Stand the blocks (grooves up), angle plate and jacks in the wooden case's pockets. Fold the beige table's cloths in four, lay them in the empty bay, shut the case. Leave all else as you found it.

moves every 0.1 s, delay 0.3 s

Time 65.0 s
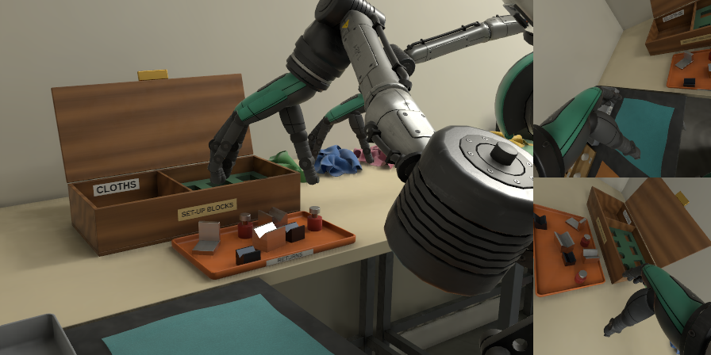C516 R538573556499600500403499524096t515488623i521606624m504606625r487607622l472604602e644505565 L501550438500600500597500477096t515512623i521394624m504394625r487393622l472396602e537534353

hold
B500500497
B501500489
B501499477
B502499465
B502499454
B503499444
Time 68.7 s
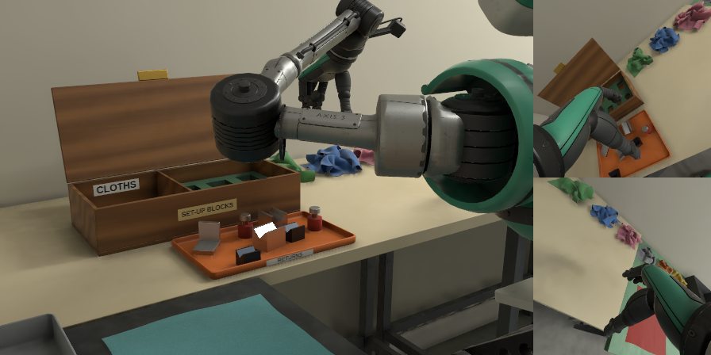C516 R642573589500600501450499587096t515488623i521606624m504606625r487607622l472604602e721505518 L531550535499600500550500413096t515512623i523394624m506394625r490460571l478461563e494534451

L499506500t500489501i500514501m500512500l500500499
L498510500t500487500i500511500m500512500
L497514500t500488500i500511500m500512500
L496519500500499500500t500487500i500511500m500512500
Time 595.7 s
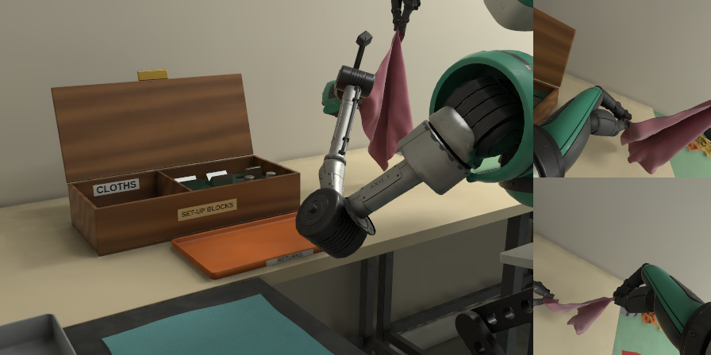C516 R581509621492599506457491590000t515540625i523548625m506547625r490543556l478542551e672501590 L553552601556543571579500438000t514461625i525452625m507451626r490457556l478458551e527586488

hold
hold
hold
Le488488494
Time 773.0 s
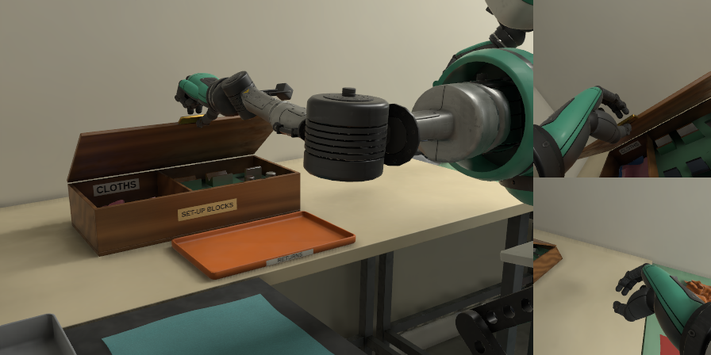C516 R615547619456586473448500585018t515531624i524563625m506563625r490541566l479539560e725532580 L468550545462570561537571440017t515469624i524438625m506438625r490460566l478461559e524535423

L505516491503500501500
L505515492503500502500t500498499
L505515493503500502500
L505516493502500502500
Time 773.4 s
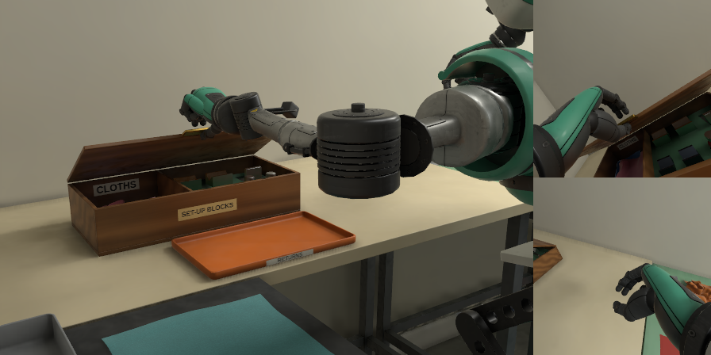C516 R615547619456586473448500585018t515531624i524563625m506563625r490541566l479539560e725531580 L470556542461567563535574443016t515469625i524438625m506438625r490460566l478461559e527539419

L504516493502500501500
L504516494502500501500
L504517494503500501500
L504516495503500502500
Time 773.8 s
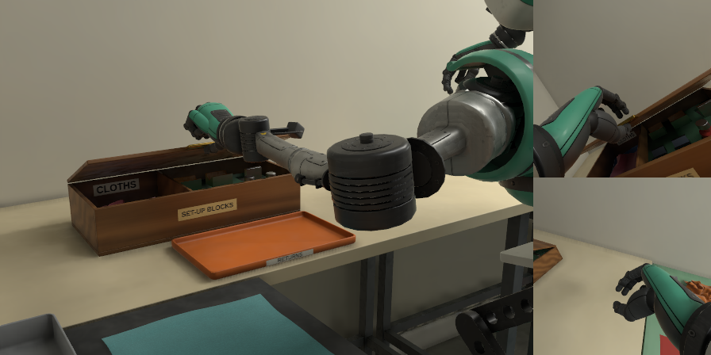C516 R615547619456586473448500585018t515531624i524563625m506563625r490541566l479539560e725532580 L472561539459564566533577446016t515469624i524438625m506438625r490460566l478461559e531547416

L503514496
L503511497501500501500
L502507498501500500500
L502504499t501497500
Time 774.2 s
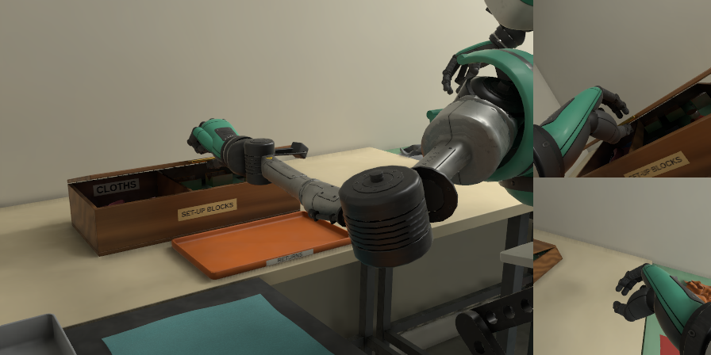C516 R615547619456586473448500585018t515531624i524563625m506563625r490541566l479539560e725532580 L473568537458560568531580449016t515469624i524438625m506438625r490460566l478461559e535557415

hold
hold
hold
hold
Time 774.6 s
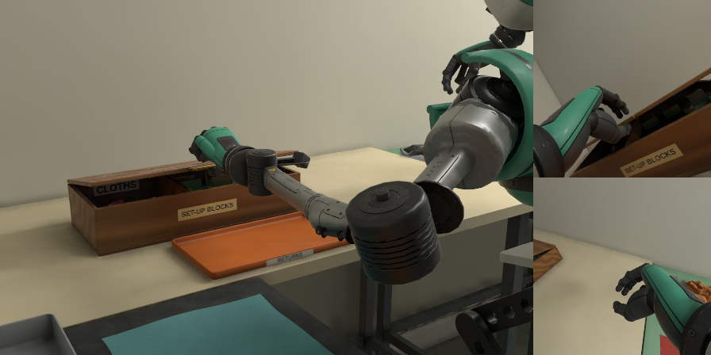C516 R615547619456586473448500585018t515531624i524563625m506563625r490541566l479539560e725532580 L474571536458559568531581450016t514469624i524438625m506438625r490460566l478461559e537562415

L500500500
hold
L500501499t502497499
L501503499501500501500
L501504499
L501505499
L501505499
L501505499t500498499
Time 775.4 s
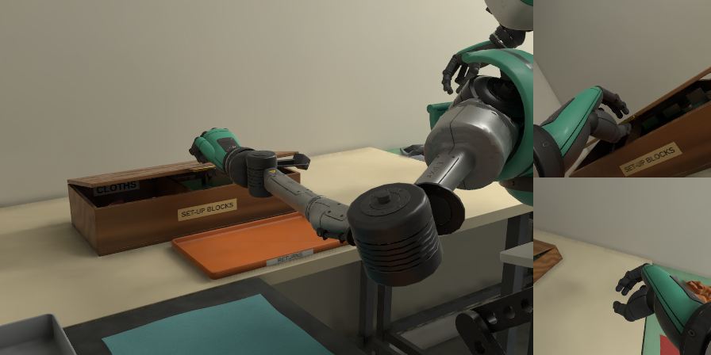C516 R615547619456586473448500585018t515531624i524563625m506563625r490541566l479539560e725532580 L474572536457559569531581450015t515468624i524438625m506438625r490460566l478461559e538563415

L501505499
L501505499
L501505499t500499500
L501505499501500500500
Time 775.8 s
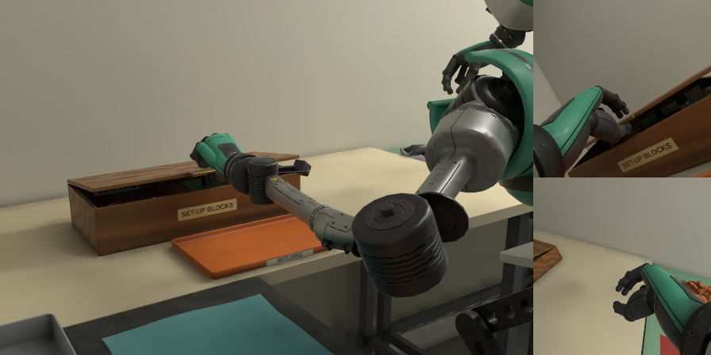C516 R615547619456586473448500585018t515531624i524563625m506563625r490541566l479539560e725532580 L474574536457558569530581450015t516468624i524438625m506438625r490460566l478461559e540566415

L501506499
L501505499
L501505499
L501505499
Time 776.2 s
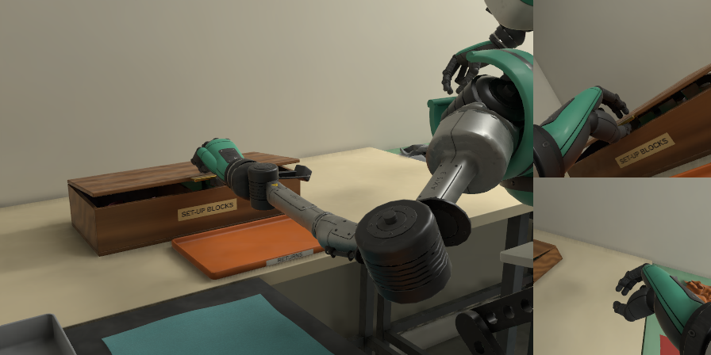C516 R615547619456586473448500585018t515531624i524563625m506563625r490541566l479539560e725532580 L474576535457558569530581451016t515469624i524438625m506438625r490460566l478461559e541569415

L501505499
L501505499501500501500
L500505499
L500505499t500497499
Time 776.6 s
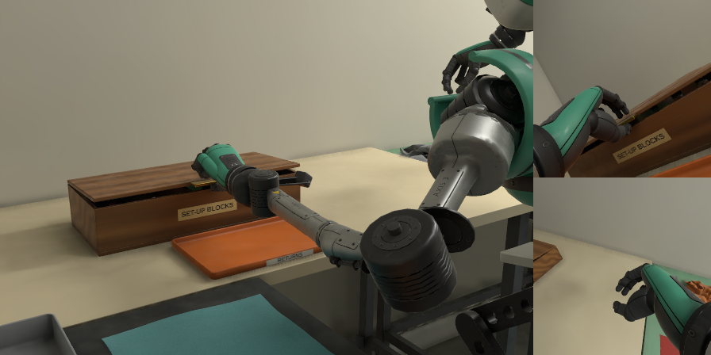C516 R615547619456586473448500585018t515531624i524563625m506563625r490541566l479539560e725532580 L474578535457558570531582451016t515469624i524438625m506438625r490460566l478461559e543571416

L501505500
L501506499
L500504499t500498500
L500503499
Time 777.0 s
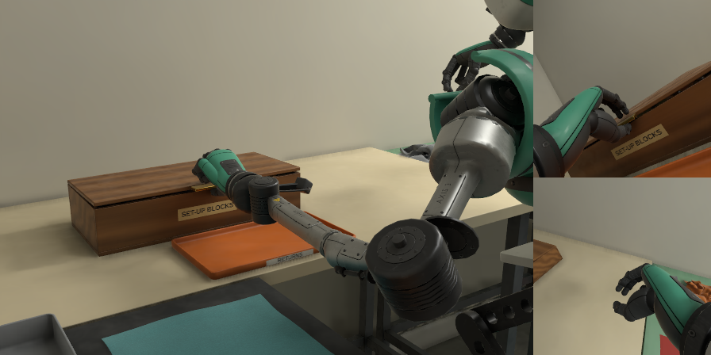C516 R615547619456586473448500585018t515531624i524563625m506563625r490541566l479539560e725532580 L474580535457557570530582452016t515469624i524438625m506438625r490460566l478461559e545575417

L500502500t500501500
L500502500t500502500
hold
Li499500500
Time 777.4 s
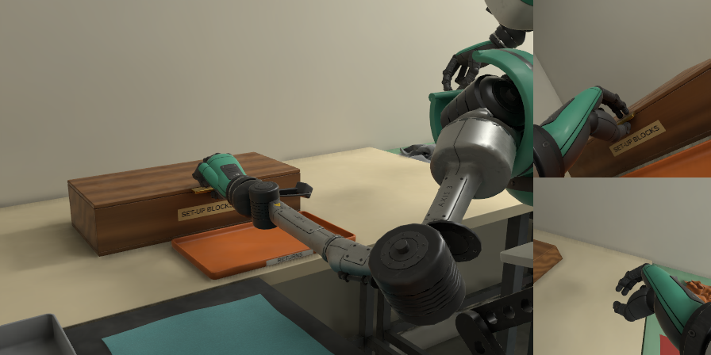C516 R615547619456586473448500585018t515531624i524563625m506563625r490541566l479539560e725532580 L474582535456557570530582452014t515467624i524438625m506438625r490460566l478461559e546577417

Li499501500
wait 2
L501501499t500507501i500494500m500494500
L503500496t500513501i500486500m500487500
L505497492498500499500t500517500i500479499m499479499
L507494488497500498500t500517500i500482500m500483500
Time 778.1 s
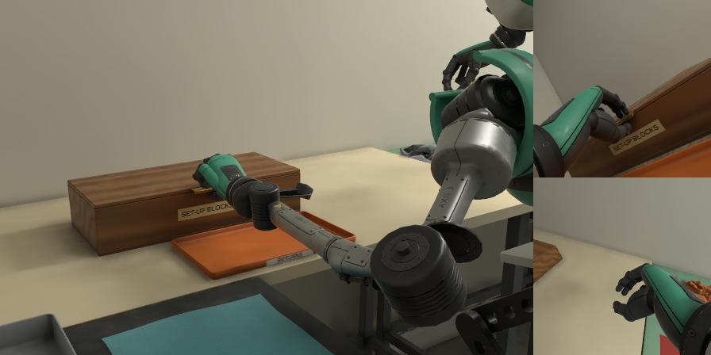C516 R615547619456586473448500585018t515531624i524563625m506563625r490541566l479539560e725532580 L475583535456556570530583452017t515469624i523437625m506437625r490460566l478461559e546577417

L509492484496500498500i500491500m500491500
L510491482495500497500t500506500i500498500
L509488485494500496500
L506485490493500496500
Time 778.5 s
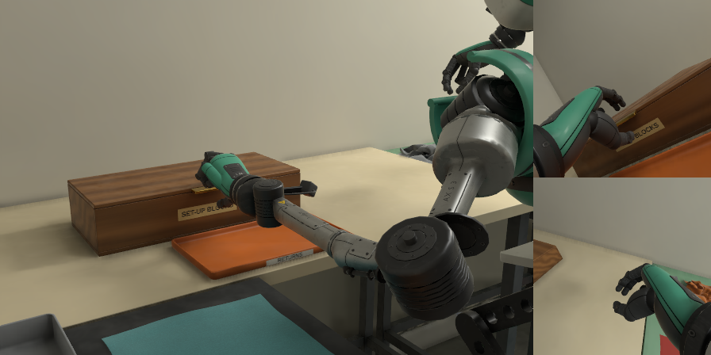C516 R615547619456586473448500585018t515531624i524563625m506563625r490541566l479539560e725532580 L477582531457559568531581450057t515487625i523416625m506416625r490460566l478461559e547573414

L504483494492500496500
L503482496492500495500
L504482497492500495500
L504482497492500495500
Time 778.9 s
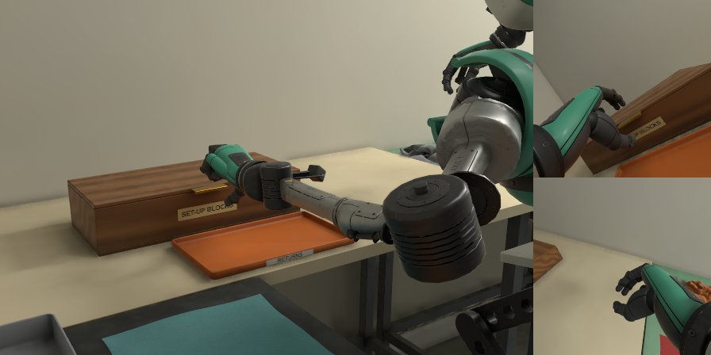C516 R615547619456586473448500585018t515531624i524563625m506563625r490541566l479539560e725532580 L480577525461567563535574443060t515491625i523416625m506415625r490460566l478461559e547558407

L503482497492500496500
L503482497492500496500
L503482497492501496500
L503481498492501495500
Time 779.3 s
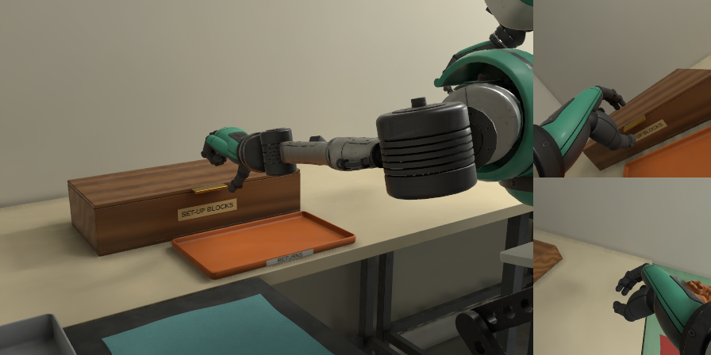C516 R615547619456586473448500585018t515531624i524563625m506563625r490541566l479539560e725532580 L482571523466576555540565435060t515491625i523416625m506415625r490460566l478461559e543535406

L503481498492500495500
L503481499492500495500
L503481500492500495500
L503481501493500495500
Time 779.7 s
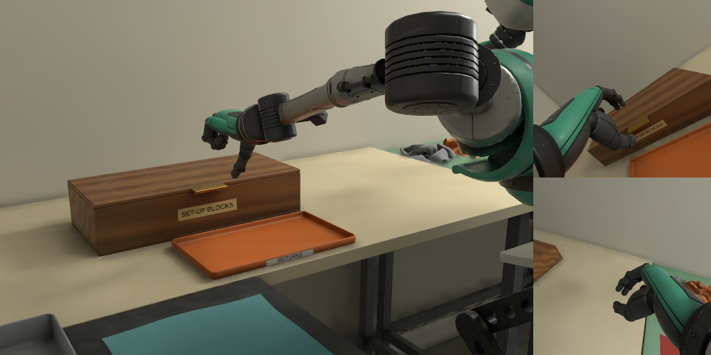C516 R615547619456586474448500585018t515531624i524563625m506563625r490541566l479539560e725532580 L483564522472584546544554428060t515491625i523416625m506415625r490460566l478461559e544514410

L503482501493500496500
L503482500493501496500e516466525
L503486500494501496500e510481514
L502490499495500497500e503496502
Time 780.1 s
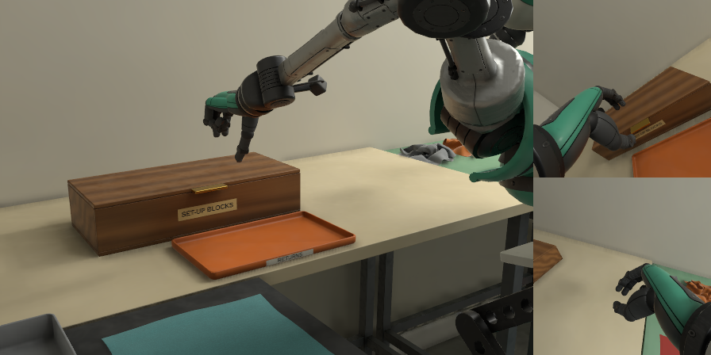C516 R615547619456586474448500585018t515531624i524563625m506563625r490541566l479539560e725532580 L485558521478590537548543423060t515491625i523416625m506415625r490460566l478461559e550492421

L500493498496499497500e501502498
L500492498496499497500e502500499
L501491499496500497500e502499500
L502490500496500497500e501499500
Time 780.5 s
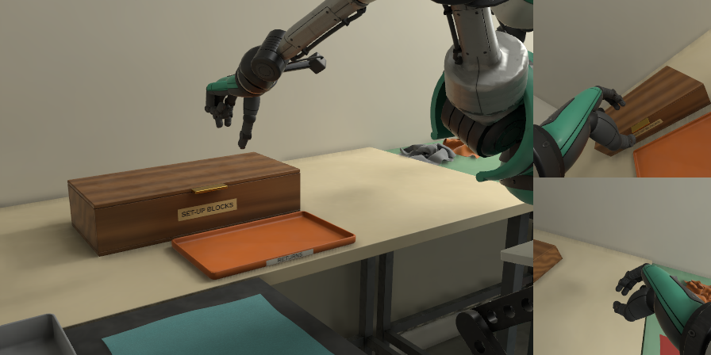C516 R616547619456586473448500585018t515531624i524563625m506563625r490541566l479539560e725531580 L486553521482594529549534420060t515491625i523415625m506415625r490460566l478461559e554483427

L501491499496500498500e501500500
L500493499
L500496499498500499500
hold
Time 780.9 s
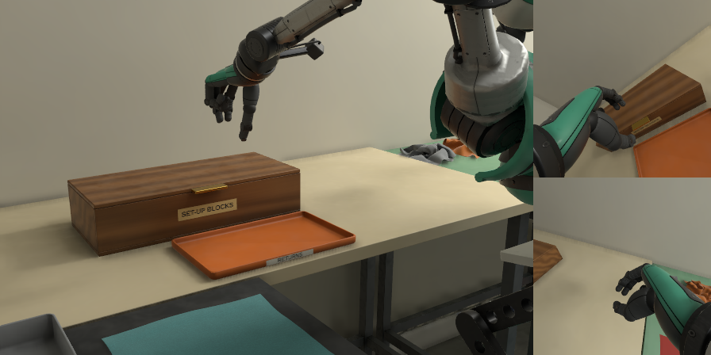C516 R615547619456586473448500585018t515531624i524563625m506563625r490541566l479539560e725531580 L486549521486596524550528418060t515491625i523415625m506415625r490460566l478461559e555483427

hold
hold
L500500500
hold
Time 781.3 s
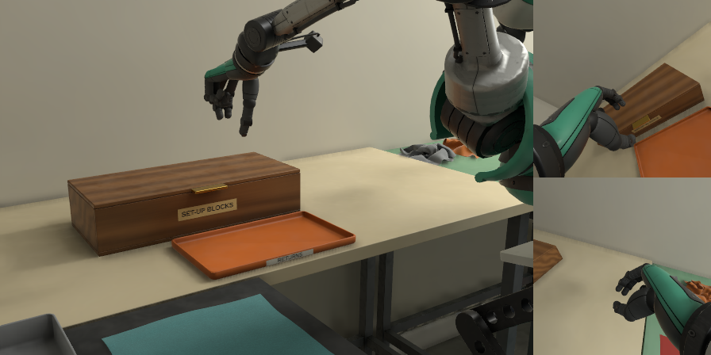C516 R615547619456586473448500585018t515531624i524563625m506563625r490541566l479539560e725532580 L486548520487597521550525417060t515491625i523415625m506415625r490460566l478461559e555483427

hold
hold
hold
hold
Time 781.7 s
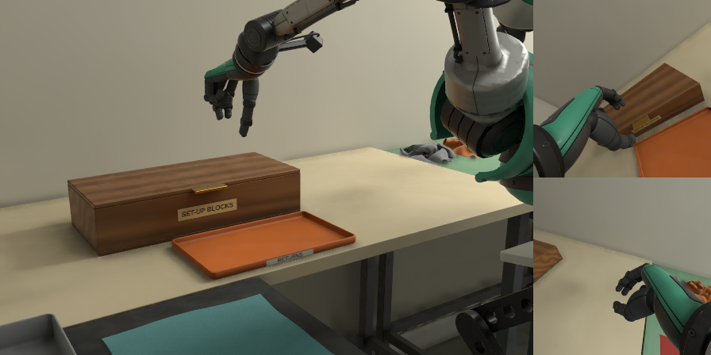C516 R615547619456586473448500585018t515531624i524563625m506563625r490541566l479539560e725532580 L486548520487597521550525417060t515491625i523415625m506415625r490460566l478461559e555483428

hold
hold
hold
hold
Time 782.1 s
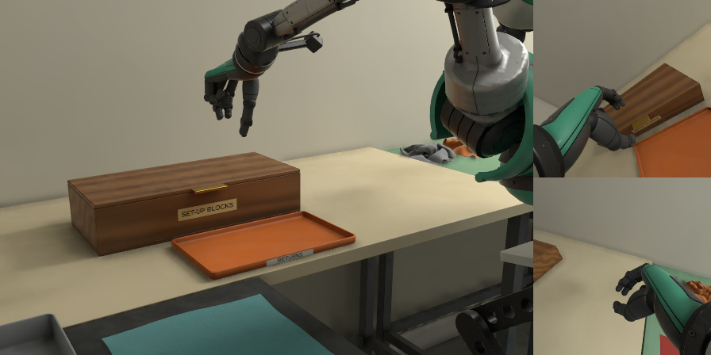C516 R615547619456586473448500585018t515531624i524563625m506563625r490541566l479539560e725532580 L486548520487597521550525417060t515491625i523415625m506415625r490460566l478461559e555483428

done
